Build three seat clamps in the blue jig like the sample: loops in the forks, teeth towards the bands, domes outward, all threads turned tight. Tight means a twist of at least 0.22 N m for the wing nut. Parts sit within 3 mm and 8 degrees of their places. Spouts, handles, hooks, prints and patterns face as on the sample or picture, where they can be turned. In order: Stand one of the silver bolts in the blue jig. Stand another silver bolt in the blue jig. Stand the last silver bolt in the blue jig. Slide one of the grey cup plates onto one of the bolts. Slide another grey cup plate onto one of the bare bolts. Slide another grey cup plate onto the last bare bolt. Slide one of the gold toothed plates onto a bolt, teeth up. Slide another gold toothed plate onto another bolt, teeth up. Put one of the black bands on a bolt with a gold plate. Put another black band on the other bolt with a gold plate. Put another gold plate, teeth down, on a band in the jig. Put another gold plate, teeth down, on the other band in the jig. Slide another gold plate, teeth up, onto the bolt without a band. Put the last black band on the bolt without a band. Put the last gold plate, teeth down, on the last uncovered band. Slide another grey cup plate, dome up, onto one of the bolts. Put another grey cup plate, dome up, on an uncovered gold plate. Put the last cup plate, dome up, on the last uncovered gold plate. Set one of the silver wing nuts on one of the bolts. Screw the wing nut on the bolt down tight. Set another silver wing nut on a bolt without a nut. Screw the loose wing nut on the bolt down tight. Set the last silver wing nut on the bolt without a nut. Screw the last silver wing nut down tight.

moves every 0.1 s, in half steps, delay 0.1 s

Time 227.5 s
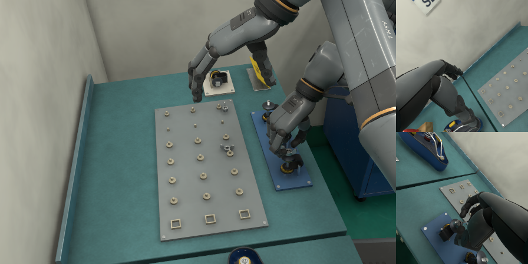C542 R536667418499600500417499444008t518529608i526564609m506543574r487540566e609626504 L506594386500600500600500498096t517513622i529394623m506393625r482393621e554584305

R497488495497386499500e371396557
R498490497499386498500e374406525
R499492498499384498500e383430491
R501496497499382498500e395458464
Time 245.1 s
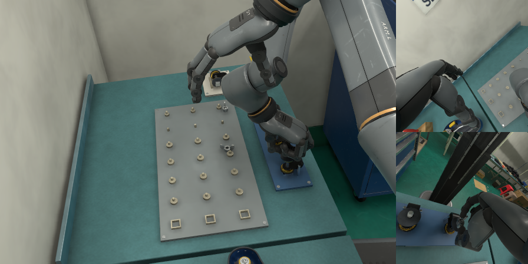C542 R535669416498600499586501450008t517529608i526564609m506543574r487540566e558600501 L505594386500600500600500498096t517513622i529394623m506393625r482393621e554584305

R498500501499620498500t501500500
R498500504497616499500
R499500503498612501500
R501500502498610501500
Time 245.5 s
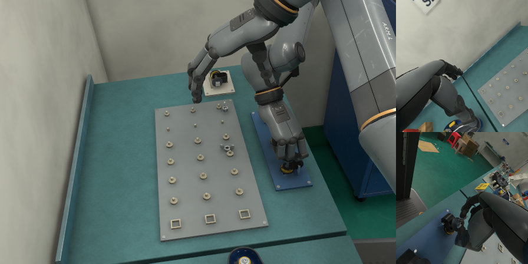C542 R535669417499600500518500402008t517529608i525564609m506543574r487540566e575602515 L505594386500600500600500498096t517513622i529394623m506393625r482393621e555584305

R502498499497608499500e611568508
R504498500498608501500i500500501
R503500501498614501500t501500500
R501500502498620501500
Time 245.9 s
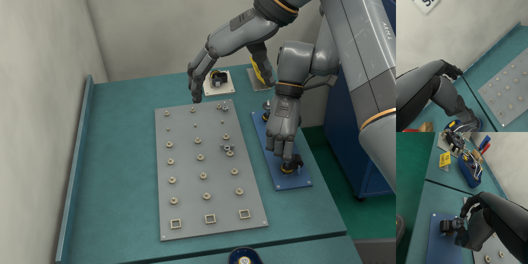C542 R535669417500600499443499418008t517529608i525564609m506543574r487540566e599618512 L505594386500600500600500499096t517513622i529394623m506393625r482393621e555584305

R501500502501622502500
R503500501503622501500e587578372
R503500501502622499500
R503498501501606502500
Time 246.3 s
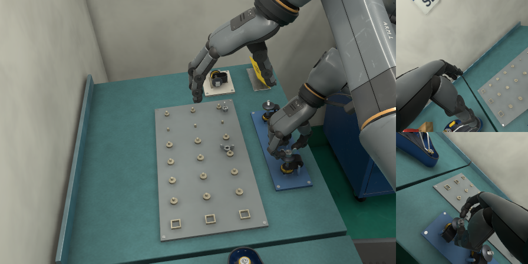C542 R536669418500600499400500491009t517528608i525564610m506543574r487540566e618635487 L506594386500600500600500499096t517513622i529394623m506393625r482393621e554584305

R503498501501562502500i500501499
R502498499501522502500
Ri500500499
hold
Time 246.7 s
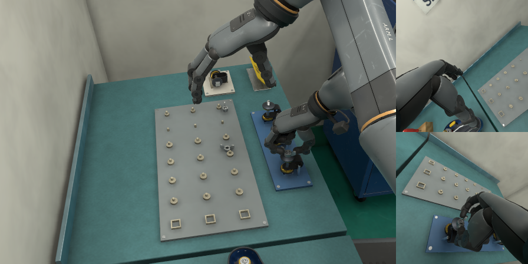C542 R536669417499600499404499529009t517528608i526565609m506543574r487540566e621637477 L505594386500600500600500499096t517513622i529394623m506393625r482393621e555584305

R500498500500488500500
R497496499502444499500t501508497i499493497m500500499r500500499e480484569
R494492499500402500500t502514494i499487494m500500497r500500497
R496488500500384500500t502514494i499488494
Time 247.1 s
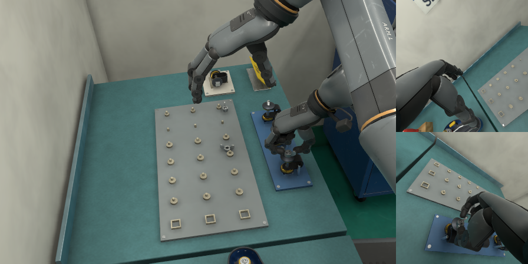C542 R536669417499600500400499502003t518532606i525560607m506544574r487541566e617634490 L506594385500600500600500499096t517513622i529394623m506393625r482393621e555584305

R497488499498380501500t499495502i500505503m500500499r500499500e421428627
R497490499498412501500m500500503r500500503e428436592
R499494498498460501500
R501498497
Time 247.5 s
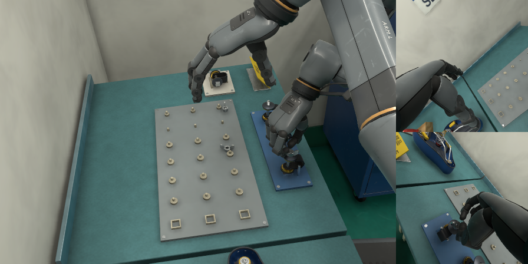C542 R535667418499600499422499437003t517532607i525561608m506543574r487540566e605623508 L505594386500600500600500499096t517513622i529394623m506393625r482393621e555584305

Rt500499501
hold
hold
hold
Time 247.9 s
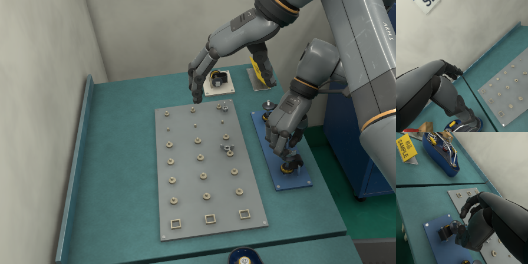C542 R535667417498600499423498436006t517530608i525562609m506544575r487541567e605623508 L506594386500600500600500499096t517513622i529394623m506393625r482393621e555584305

hold
hold
R502496499500464500500
R501494497502428499500
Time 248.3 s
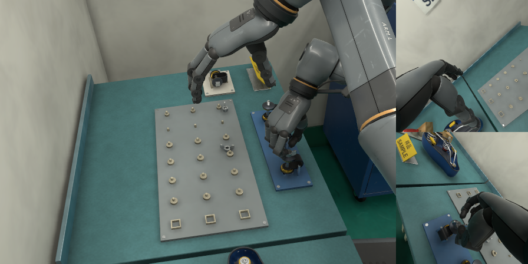C542 R535667417499600499425498434006t517530608i525562609m506544575r487541567e602621510 L506594386500600500600500499096t517513622i529394623m506393625r482393621e554584305

R498492497500406500500
R496492498500398500500
R498492497500392500500e386418506
R500494496500388500500e395442479
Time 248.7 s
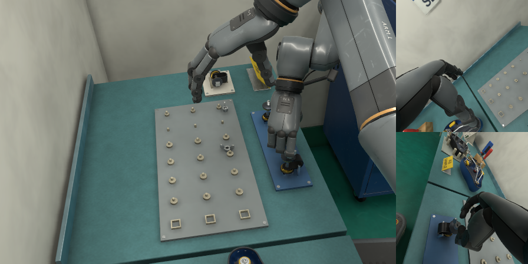C542 R535666417498600500485500401006t517530608i525562609m506544575r487541567e579603517 L505594386500600500600500499096t517513622i529394623m506393625r482393621e554584305

R502496496499386498500
R502496496499382498500
R502496496499380498500
R504498495500380500500
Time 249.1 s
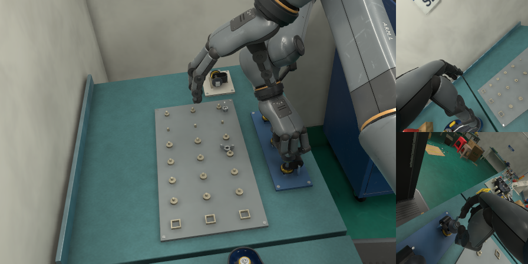C542 R535665416498600499564501423006t517530608i525562609m506544575r487541567e560598505 L505594386500600500600500499096t517513622i529394623m506393625r482393621e554584305

R504498495502380499500
R505498497502380499500
R504504500503380501500
R506512501501384502500e458480422
